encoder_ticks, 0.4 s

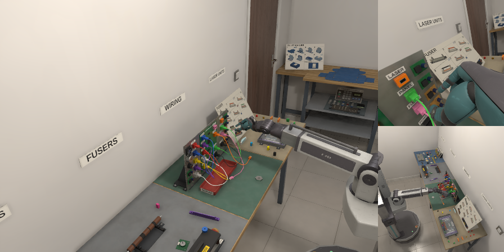R joints 20 96 69 -28 -31 95, 756 -278 1076, 85 8 -52, 15 -98 10, 12, tips 15 26 122, 15 69 123, 7 36 87, -8 31 78, -19 32 70. Torso joints 601. Base. Camera 397 1299 1964, 35 -81 -47, -93 -37 -6
2275,3138,69,1733,1699,3127,12,15,26,122,15,69,123,7,36,87,-8,31,78,-19,32,70,601,0,0,2048

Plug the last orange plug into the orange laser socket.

2365,3114,63,2216,1721,2554,12,15,26,122,15,69,123,7,36,87,-9,31,78,-18,33,71,601,0,0,2048
